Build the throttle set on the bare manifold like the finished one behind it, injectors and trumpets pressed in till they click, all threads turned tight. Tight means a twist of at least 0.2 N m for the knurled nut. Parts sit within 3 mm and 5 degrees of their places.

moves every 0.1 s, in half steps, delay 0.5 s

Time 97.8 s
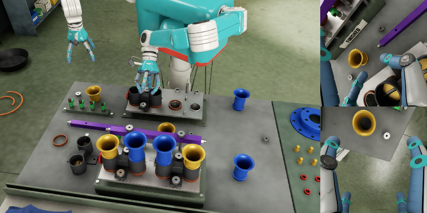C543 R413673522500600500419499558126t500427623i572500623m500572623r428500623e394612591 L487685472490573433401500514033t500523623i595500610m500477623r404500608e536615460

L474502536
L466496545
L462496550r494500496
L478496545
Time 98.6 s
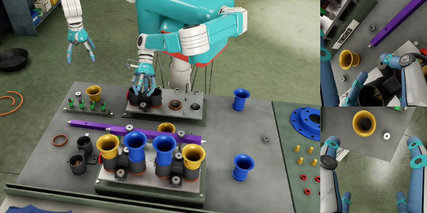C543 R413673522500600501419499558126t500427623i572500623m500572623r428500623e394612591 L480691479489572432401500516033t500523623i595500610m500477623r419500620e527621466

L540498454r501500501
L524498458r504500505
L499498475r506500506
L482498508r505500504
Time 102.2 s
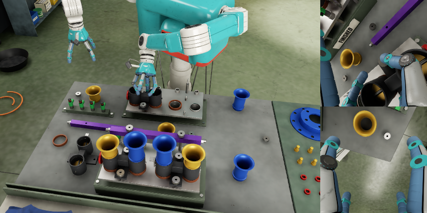C543 R413673522500600501419499558126t500427623i572500623m500572623r428500623e394612591 L480691479489573432402502517033t500523623i595500610m500477623r420500620e528620466

Lr499500499
L506496499
L516498484
L528498468
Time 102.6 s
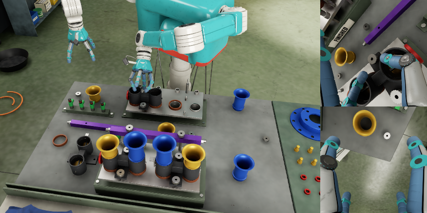C543 R413673522500600500419499558126t500427623i572500623m500572623r428500623e394612591 L479691483489573433401500516033t500523623i595500610m500477623r405500609e526621467

L537498460r501500501
L540498454r503500503
L523496456r505500505
L498498476r506500506
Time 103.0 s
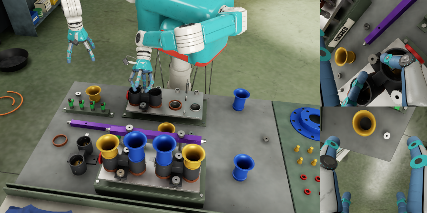C543 R413673522500600500419500558126t500427623i572500623m500572623r428500623e394612591 L481691482489573433401500516033t500523623i595500610m500477623r403500608e527621466

L481498511r504500504
L473496534
L463496544
L459498549r494500496
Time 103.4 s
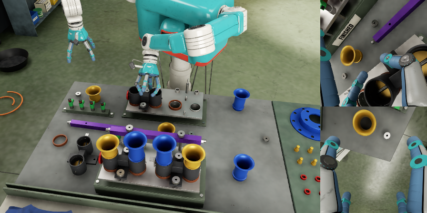C543 R413672522500600500419499558126t500427623i572500623m500572623r428500623e394612591 L487691473489574433401500516033t500523623i595500610m500477623r400500605e535619460

L477498544r485500489
L503498526
L523496496r488500489
L530496471r496500496
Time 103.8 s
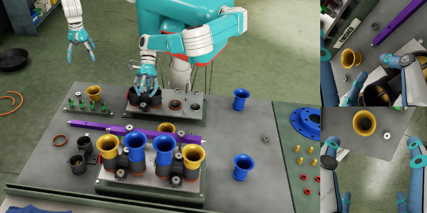C543 R413673522499600501419499558126t500427623i572500623m500572623r428500623e394612591 L482691477490573432401501516033t500523623i595500610m500477623r417500618e530620464

L534498459r501500500
L538498455r503500503
L523496456r505500506
L499498475r505500505
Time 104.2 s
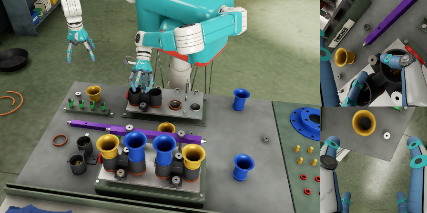C543 R413672522500600500419499558126t500427623i572500623m500572623r428500623e394612591 L481691482489573433401500516033t500523623i595500610m500477623r402500607e527621466

L483498510r504500504
L475496533e467498524
L466496541r499500499
L458498543r495500496
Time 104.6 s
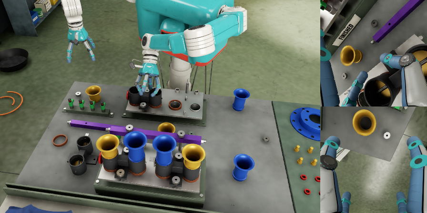C543 R414672522500600500419499558126t500427623i572500623m500572623r428500623e394612591 L487691474489574433401500516033t500523623i595500610m500477623r400500605e535620460

L473498541r489500492
L498496532r486500490
L515496517r489500491
L517498506
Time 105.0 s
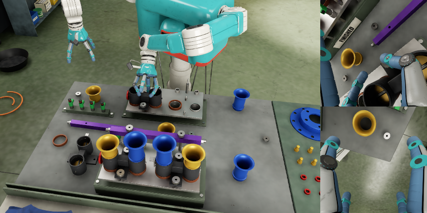C543 R413672522499600500419499558126t500427623i572500623m500572623r428500623e394612591 L482691477490573432401501516033t500523623i595500610m500477623r416500618e530620464

L517498485r498500498
L519498468
L529498462
L539496459r504500504
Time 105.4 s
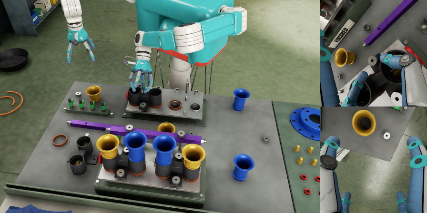C543 R413673522500600500419499558126t500427623i572500623m500572623r428500623e394612591 L480691483489573433401500516033t500523623i595500610m500477623r405500610e526621467

L525496460r505500505
L505498472r506500506
L489498488r505500505
L483496498r503500503
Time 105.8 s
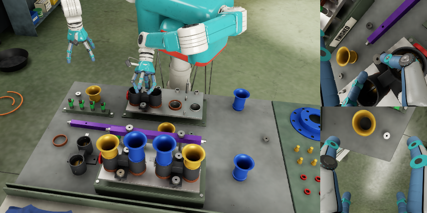C543 R413673522500600500419500558126t500427623i572500623m500572623r428500623e394612591 L484691479489574434401500516033t500523623i595500610m500477623r396500601e531620463

L486498515r501500501
L485498534
L472496544
L462496545r494500495
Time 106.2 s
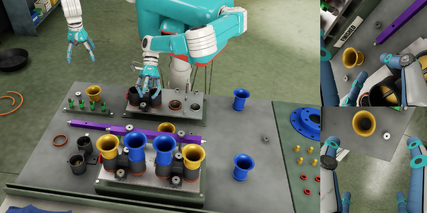C543 R413673522500600500419500558126t500427623i572500623m500572623r428500623e394612591 L486691473489573433401500516033t500523623i595500610m500477623r403500607e535619460

L473496541r486500489
L496498533r482500486
L515498517r486500488
L518498508r496500496
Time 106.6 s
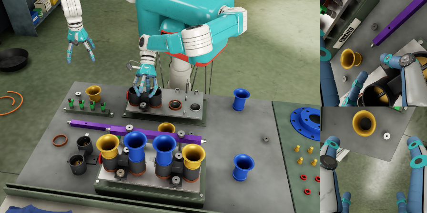C543 R413673522500600501419499558126t500427623i572500623m500572623r428500623e394612591 L483691476490573432401501516033t500523623i595500610m500477623r413500616e532620462

L512498505r501500501
hold
hold
Lr501500501
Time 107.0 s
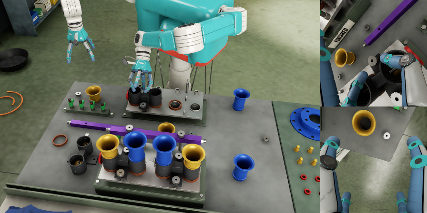C543 R413673522500600500419499558126t500427623i572500623m500572623r428500623e394612591 L480691483489573433401500516033t500523623i595500610m500477623r402500607e526621467

L500494500
L500484500
L503470501
L503462501
L501462502e506460506
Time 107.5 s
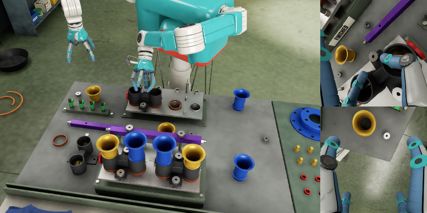C543 R413673522500600500419499558126t500427623i572500623m500572623r428500623e394612591 L481691483489573433401500516033t500523623i595500610m500477623r403500608e526621467

L501474502e502466508
L501488502
hold
hold
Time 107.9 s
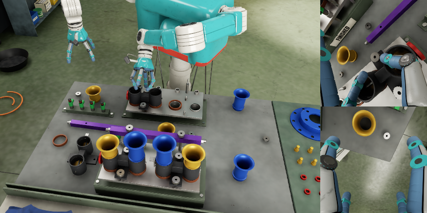C543 R413673522500600500419499558126t500427623i572500623m500572623r428500623e394612591 L481687483489573433401500516033t500523623i595500610m500477623r403500608e528618466

hold
Lt500501500m500499500
Lt500508502i499500501m500493502r504500503
Lt500523505i491500507m500477505r511500509
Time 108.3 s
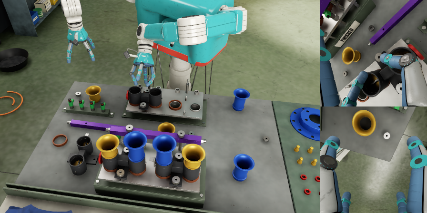C543 R413673522500600500419499558126t500427623i572500623m500572623r428500623e394612591 L481683483489573433401500516033t500523623i595500610m500477623r403500608e528613467

Lt500538503i483500511m500462502r518500513
Lt500537498i480500511m500459497r520500512
Lt500527495m500471495
hold
hold
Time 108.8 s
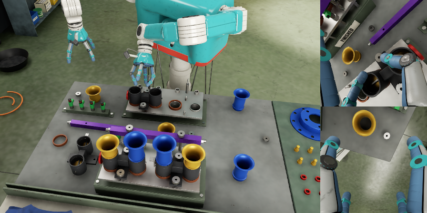C543 R413673522500600500419499558126t500427623i572500623m500572623r428500623e394612591 L481683483489573433401500516042t500528624i594500610m500473625r405500609e528613467

Li499500501
L501496502502500499500t500496501i494500501m500504500r505500501
L502490499510498501500t500487500i487500501m500512500r513500501
L501484497520496502500i488500500r512500500
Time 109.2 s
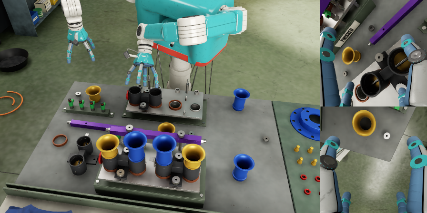C543 R413673522500600500419499558126t500427623i572500623m500572623r428500623e394612591 L481683483489573433401500516125t500570624i574500622m500431624r425500622e528614467

L501482495524494502500t500491499i490500499m500510499r510500499
L502482492526494501500t500494499i490500499m500510499r510500499
L502484487528494500500t500495500i489500500m500511500r511500500
L504484486528494500500t500495500i488500500m500512500r512500500
